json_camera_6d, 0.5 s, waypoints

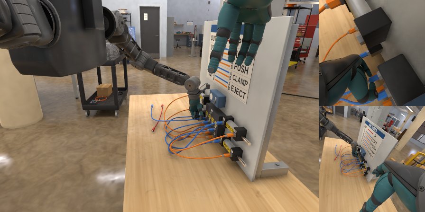R 123 -83 362, -15 87 47, 60 -31 74, 96, tips 15 -12 123, 21 106 124, 4 106 125, -13 107 122. L 243 84 1123, 28 92 -27, 8 -30 -95, 9, tips 17 -30 106, 17 -64 108, 7 -44 73, -10 -40 65. Base. Camera 575, 0 -92 -38
{"right": {"position": [0.123, -0.083, 0.362], "rotation": [-0.790, -0.391, 0.472, 0.595, -0.306, 0.743], "gripper": 0.096, "thumb": [0.015, -0.012, 0.123], "index": [0.021, 0.106, 0.124], "middle": [0.004, 0.106, 0.125], "ring": [-0.013, 0.107, 0.122]}, "left": {"position": [0.243, 0.084, 1.123], "rotation": [0.958, -0.240, 0.157, 0.079, -0.302, -0.950], "gripper": 0.009, "thumb": [0.017, -0.030, 0.106], "index": [0.017, -0.064, 0.108], "middle": [0.007, -0.044, 0.073], "ring": [-0.010, -0.040, 0.065]}, "base": [0.000, 0.000, 0.000]}

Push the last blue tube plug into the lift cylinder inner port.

{"right": {"position": [0.123, -0.083, 0.362], "rotation": [-0.790, -0.391, 0.472, 0.595, -0.306, 0.743], "gripper": 0.096, "thumb": [0.015, -0.012, 0.123], "index": [0.021, 0.106, 0.124], "middle": [0.004, 0.106, 0.125], "ring": [-0.013, 0.107, 0.122]}, "left": {"position": [0.197, 0.041, 1.116], "rotation": [0.985, -0.168, -0.034, -0.080, -0.277, -0.958], "gripper": 0.010, "thumb": [0.017, -0.030, 0.106], "index": [0.017, -0.064, 0.108], "middle": [0.007, -0.044, 0.074], "ring": [-0.010, -0.040, 0.066]}, "base": [0.000, 0.000, 0.000]}
